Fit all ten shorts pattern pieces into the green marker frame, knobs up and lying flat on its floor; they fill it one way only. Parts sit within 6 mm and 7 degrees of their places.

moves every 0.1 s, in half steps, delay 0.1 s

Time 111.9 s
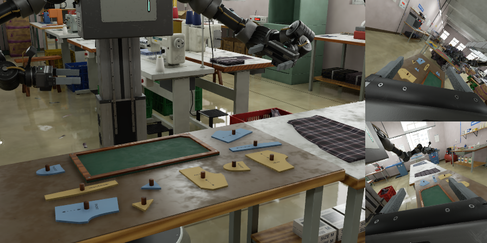C518 R417567583596507527526504404110e306538611 L568556593430507429432463563110e584553697

hold
Le507490508
Le517474519
Le522462526
Le523458525
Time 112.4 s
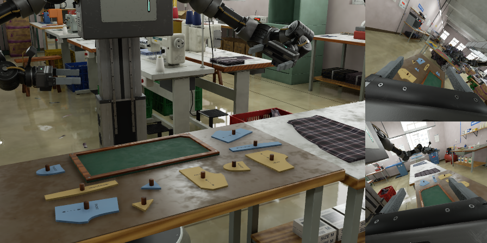C518 R417567583596507527526504404110e306538611 L568556593430507429432463563110e585551699

Le522458522
Le521458519
Le520458514
Le519458511
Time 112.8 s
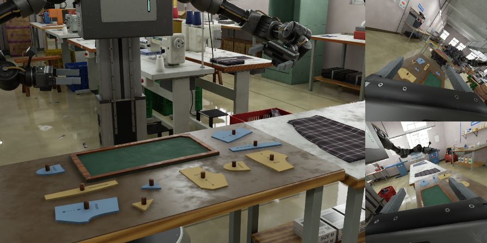C518 R417567583596507527526504404110e306538611 L568556593430507429432463563110e590542704

Le518458508
Le516462505
Le513464501
Le513466498
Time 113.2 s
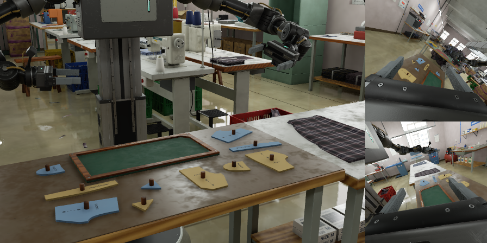C518 R417567583596507527526504404110e306538611 L568556593430507429432463563110e594533705

Le511468497
Le510470494
Le510470494
Le508474493
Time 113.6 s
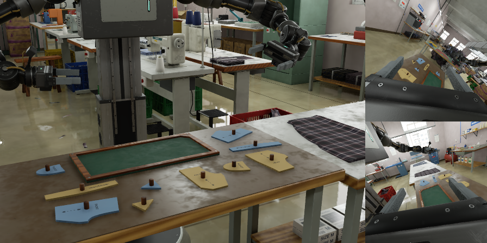C518 R417567583596507527526504404110e306538611 L568556593430507429432463563110e596526705

Le507478492
Le507476492
Le507476488
Le506478490
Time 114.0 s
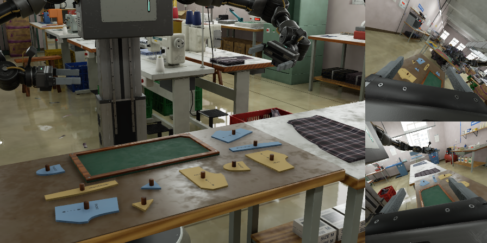C518 R417567583596507527526504404110e306538611 L568556593430507429432463563110e598521703

Le505480491
Le505480491
Re499490495
Re495474485
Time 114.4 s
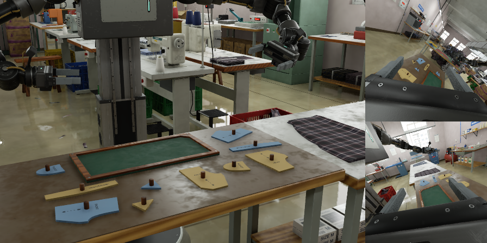C518 R417567583596507527526504404110e306538611 L568556593430507428432463563110e599517701

Re494464478
Re495464476
Re499470478
Re500472479
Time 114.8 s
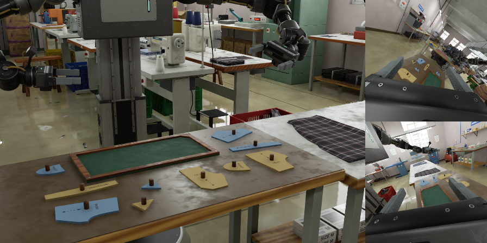C518 R417567583596507527526504404110e305532607 L568556593430507429432463563110e599516700

Re500470479
Re502474480
Re503478483
Re503478483
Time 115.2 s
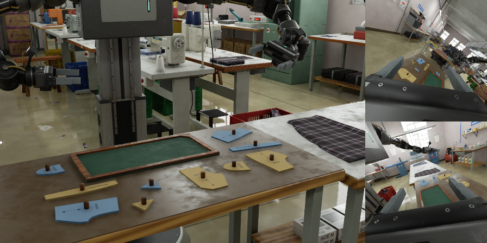C518 R417567583596507527526504404110e305526602 L568556593430507429432463563110e599516700

Re503480483
Re505482484
Re504482486
R500500500500500500460e504482486 L500500500500500500460
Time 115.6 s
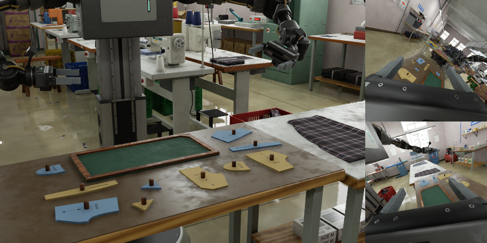C518 R417567583596507527526504404110e306522599 L568556593430507429432463563110e599516700

R503502490500504500460e504492489 L507504492501496498460
R509506477499510502460 L514510480502492497460
R517512455500518504500 L527518462501484494460e500504479
R525518433499528506500 L538528446503474490460
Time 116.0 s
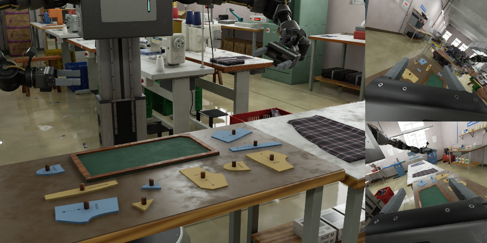C518 R418568580597508522522503402110e307520597 L570558590434509426428464560080e599517699

R530524420498534508500 L545534438506468490460
R533526415499538509500 L548538438506466490473
R531524416499540509460 L545538443506464490500
R529526419499540509460 L542540448509464489500
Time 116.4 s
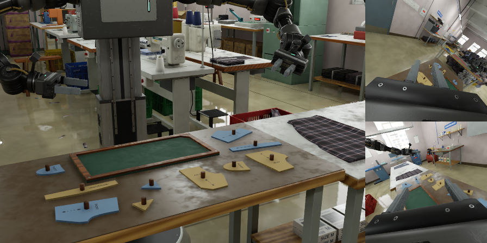C518 R425573563599513498497503400083e310524594 L580565577452516413415468541032e599519694

R528526424501540510460 L536540454509464489500
R525526425501540510470 L533540459511462490500
R523526428501540510500 L529540466511462490500
R523526432504540509500 L526540471510464492500
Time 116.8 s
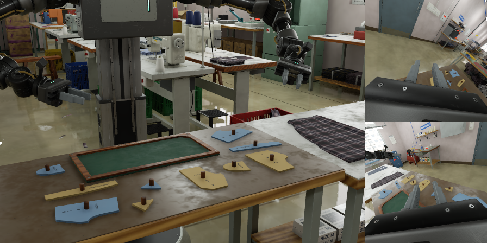C518 R431578547594520471470503405031e315531591 L587573568478524406405473515032e598523689

R520526438504540509500 L521540480511464493500
R518526441504540509500 L517540487513462494500
R518526446504540509500e543538481 L512540491513462494500
R517526447505540507500 L509540496512464495500
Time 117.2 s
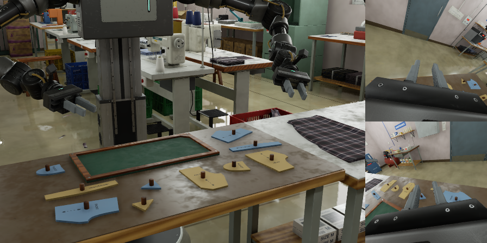C518 R435584534580527447444503417031e322539588 L592582564504533406403477488032e596527684

R515526451505540507500 L504540505514466496500e491516476
R512526456507540508500 L501538510514464496500e490516473
R512526460508540507500 L497538517514464496500
R510526464506540506500 L491540523513464498500
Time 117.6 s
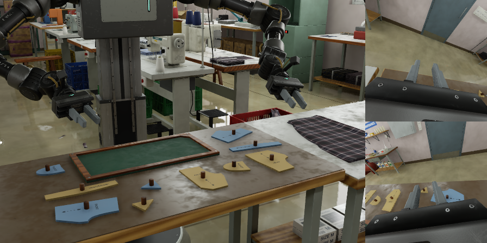C518 R438589524561533428423502436031e333547585 L592590565529541413409483462032e594531679

R507526467506540506500 L488538528512464500500
R505526471508540507500 L483540534513464501500
R505526475509540505500 L479540541513464501500
R503526479509538505500 L476540546513466501500
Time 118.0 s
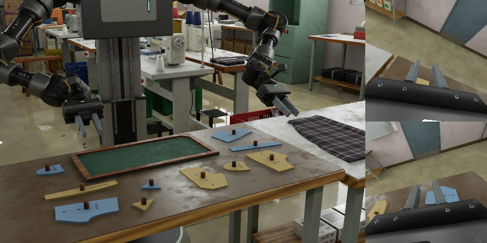C518 R439595517537539416408502460031e346558584 L589598571549549428422487438032e591537675

R501528482510538503500e582528490 L470540552514464504500
R499526486508540502500e586518483 L467540560513464505500
R499526490508540502500e591512483 L464538565511464504500
R499526495510540503500 L459542571513464505500
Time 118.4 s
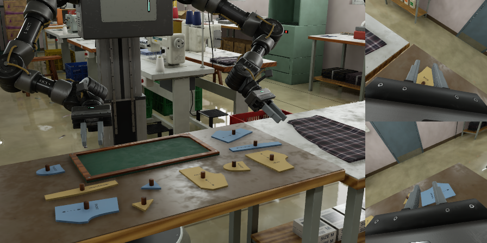C518 R439600513512545412401502487031e362564582 L583607583564556447441492420032e586544672

R497524498511540502500 L453540577512464507500
R495526501509540501500 L449540584512464507500
R494526506509540501500e580482477 L449536584510466506500
R493526508509540501500e568474475 L451534580509468508500
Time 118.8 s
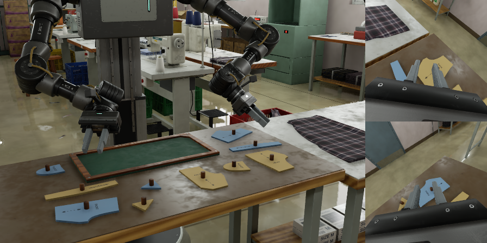C518 R439606513488551415401501515031e380565580 L573615600572563470463497407032e582550668

R489524510510540499500e555478481 L462526561506476506500
R486526515508540498500e549490496 L473520542505484503500
R486524520508538498500e547500507 L488516521e490516508
R486526524509538496500e542506511 L496518507e492514509
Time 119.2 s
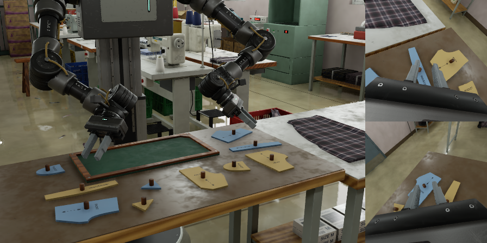C518 R436611516465556425410501543031e392561576 L566620611573566484478500402032e578555668

R486526529510538494500e533508510 L501514503
R485526530509540496500e531508514
R485524530507536495500e530508515 L498500499
R485522530506532494500
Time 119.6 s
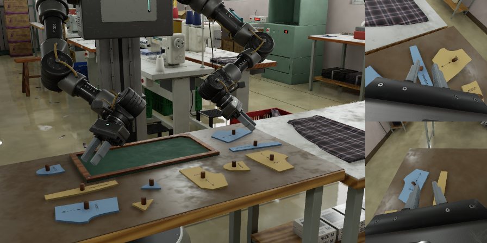C518 R433617522448562441425500566031e400562579 L566622612573566484478500402032e577557669

R486514524505524496500
R492510518504516498500
R495512509501508498500
R498516503
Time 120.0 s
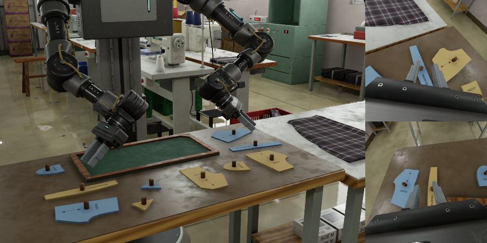C518 R431620526442565451436500577031e404563581 L566622611573566484478500402032e577557669

R500512500
hold
R500502500
hold
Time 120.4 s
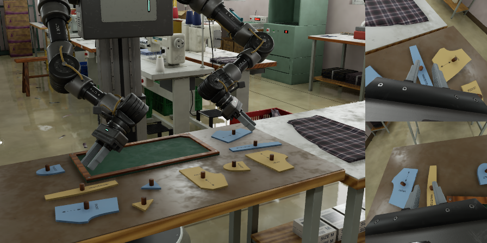C518 R431622526441565452437501577031e405565583 L566622611573566484478500402032e577557669

hold
hold
R494512499
R488528500
R484540504502500501500
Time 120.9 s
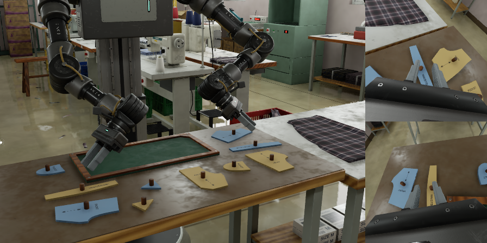C518 R430623526441565451437501577031e405566584 L566622611573566484478500402032e577557669

R482542503
R483544497
R484542491
R487536490
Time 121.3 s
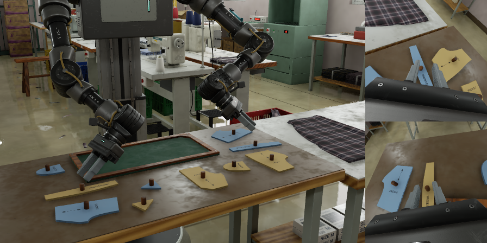C518 R427632526441565452437499577031e406571590 L566622611573566484478500402032e577557669

R491526492
R497516498
R498506499
R498502499
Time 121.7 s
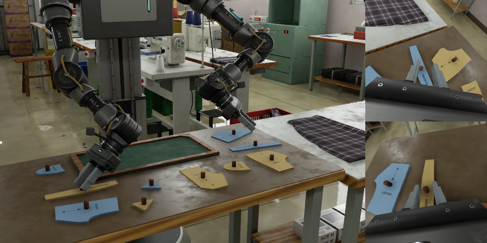C518 R425638525441565452437499577031e407573593 L566622611573566484478500402032e577557669

hold
hold
R500500500500500500468
hold
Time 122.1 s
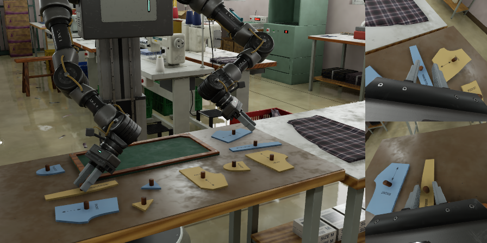C518 R425638525441565452437500577031e407573594 L566622611573566484478500402032e577557669

hold
hold
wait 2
R500496500
R500484500
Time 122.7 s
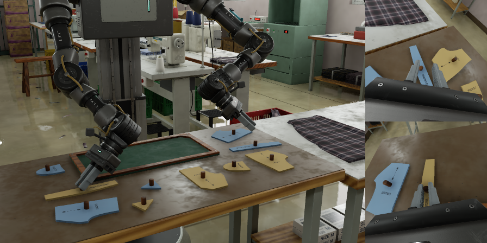C518 R425638525441565452437500577013e407573594 L566622611573566484478500402032e577557669

R500468500
R503450502500494500500e476484470
R509440505500490500500e469474459
R519446511500482500500e461468452
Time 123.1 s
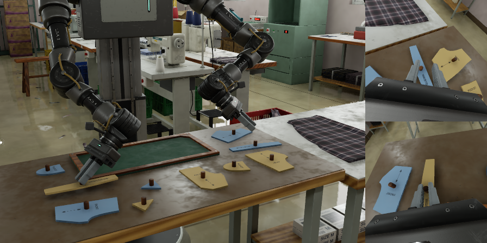C518 R425632525442565451435500576013e404571590 L566622611573566484478500402032e577557669

R524460519499474502500e456468456
R525480524501466503500e455478469
R529492526502462501500e463488483
R533500526501462498500e471496490
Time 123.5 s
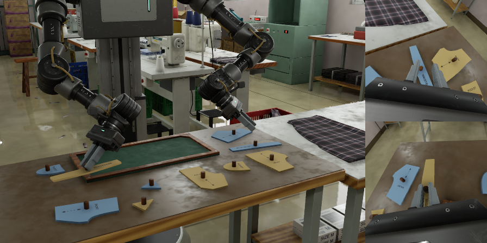C518 R430623528452565441422500563013e395565581 L566622611573566484478500402032e577556669

R534500525500462500500
R534500525500462500500
R534500525500462500500
R533500526500460500500
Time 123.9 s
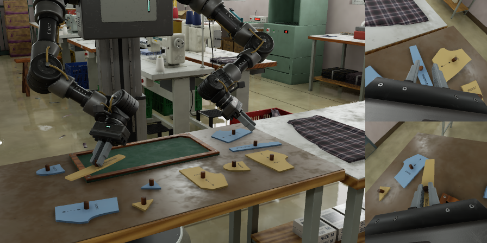C518 R437623534470565430408500539013e389564579 L566622611573566484478500402032e577557669

R533500526500460500500
R533500526500462500500
R533500526501462498500
R535500527501462498500
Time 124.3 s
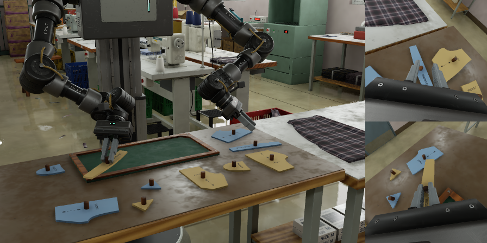C518 R444623539490565425401499512013e384564579 L566622611573566484478500402032e577557669

R533500526500462500500e464518523
R533500526498460499500
R532500528498460499500e454522531
R532500528501462498500
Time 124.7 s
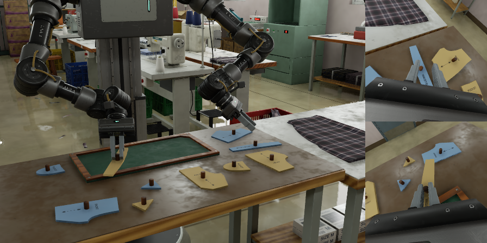C518 R451623545512565425401499484013e376568583 L566622611573566484478500402032e577557669

R532500528501462498500
R535500527500460500500
R534500529500460500500
R532500528501460498500
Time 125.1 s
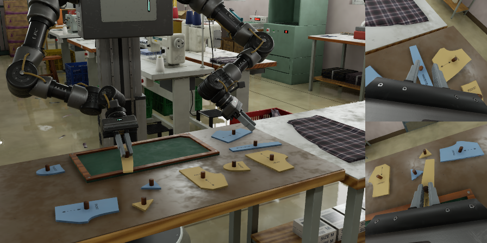C518 R458623551532565431410499457013e368570588 L566622611573566484478500402032e577557669

R532500528501462498500
R532502528502462501500
R532500528500460500500
R532500528500460500500
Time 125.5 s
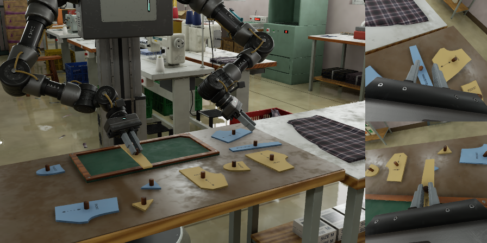C518 R466623557550565443425500433013e363568587 L566622611573566484478500402032e577557669

R534500529502462501500
R531500530502462501500
R531500530501460498500
R531500527501460498500
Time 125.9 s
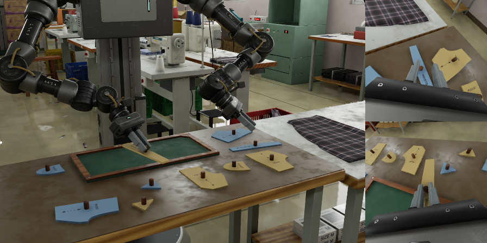C518 R473623563564565459447500415013e363565583 L566622611573566484478500402032e577557669

R532500528500462500500
R532500528502462501500
R532500528502462501500
R531498530500462500500
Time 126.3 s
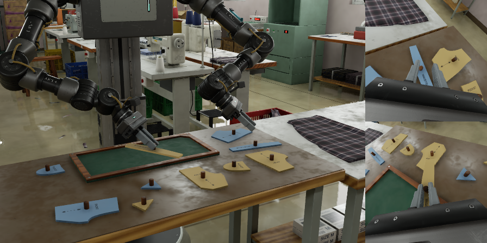C518 R479624569573565479473500404013e366561578 L566622611573566484478500402032e577557669

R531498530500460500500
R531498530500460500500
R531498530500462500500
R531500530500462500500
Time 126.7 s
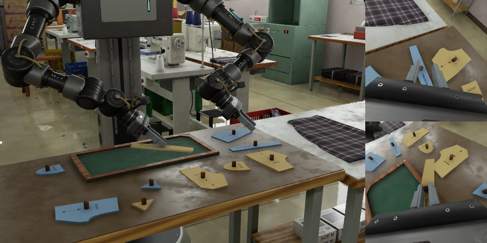C518 R486623575576565501501500400013e374557574 L566622611573566484478500402032e577557669

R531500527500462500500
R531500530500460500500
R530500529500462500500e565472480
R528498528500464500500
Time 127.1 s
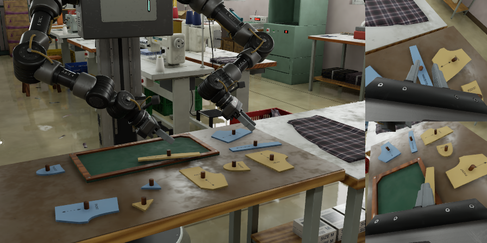C518 R493623581573565522529500404000e385553570 L566622611573566484478500402032e577557669

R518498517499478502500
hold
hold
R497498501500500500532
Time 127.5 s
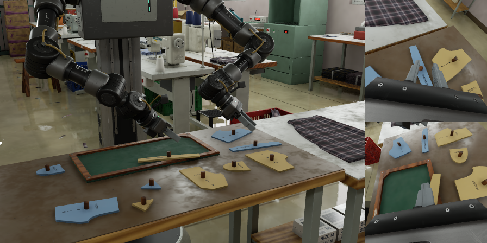C518 R497623585568565534545500410000e393549568 L566622611573566484478500402032e577557669

R500500500
hold
hold
hold
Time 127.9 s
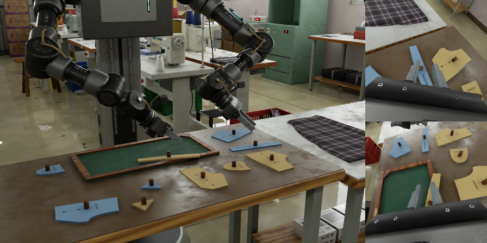C518 R497623585568565534545500410029e393549568 L566622611573566484478500402032e577557669

hold
hold
R498500499500504500500 L500500504
R494500499502508501500 L500502507
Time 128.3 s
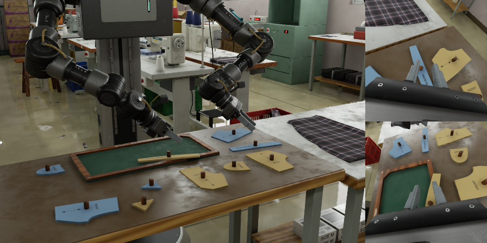C518 R497623585568565534545500410032e394549568 L566622611573566484478500402032e577557669

R489498496503518499500 L501522510
R483498493504526500500 L500548512
R479500492504532500500 L499544509
R477500491505536499500 L499520502
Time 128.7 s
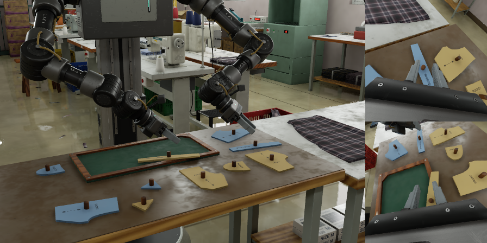C518 R495623584571565527534502406032e388552569 L566627613573566484478501402032e576558670

R477502491507540500500
R477506491507538500500
R479512492505536499500
R479518492505534499500
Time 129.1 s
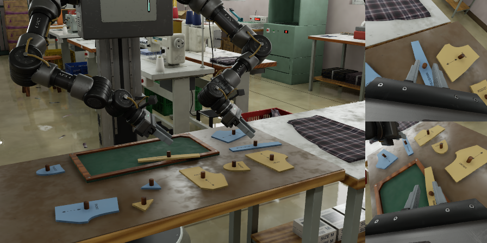C518 R490624582576564510507506400032e378557573 L566630614573566484478500402032e575559670

R484520495504526498500
R489516496501516498500
R495508497500508500500
hold
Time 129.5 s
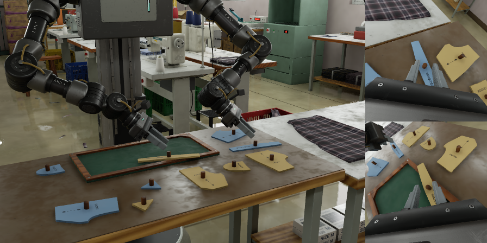C518 R486627581577563497488509401032e372563578 L566630614573566484478500402032e575559670

R502502501
hold
hold
hold
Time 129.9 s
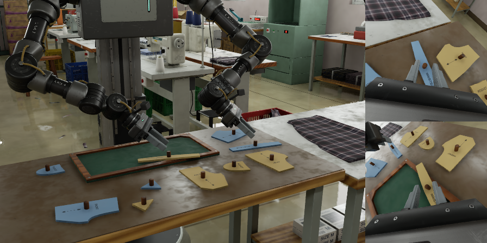C518 R486628581577563496487509401032e372563579 L566630614573566484478500402032e575559670

R504512500
R510522499501500498500
R514530499
R515530497
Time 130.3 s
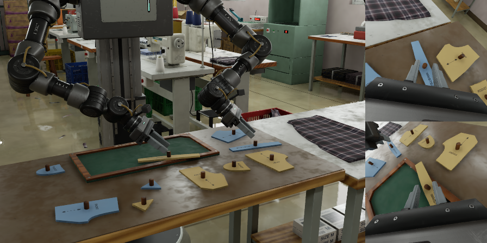C518 R488631581578563496487510401032e374564580 L566630614573566484478500402032e575559670

R513526498
R508520498
R504512500
R499512502
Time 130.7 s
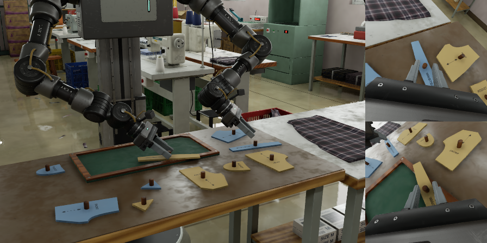C518 R490635580578562496487509401032e378566581 L566630614573566484478500402032e575559670

R496512502501500503468
hold
R496512502 L500500500
hold
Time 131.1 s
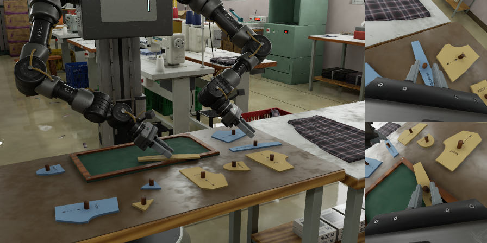C518 R491635580578562495487509401015e378567582 L566630614573566484478500402032e575559670

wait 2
R496506502
R496494502
R500476504502498504500
R506454506500494500500
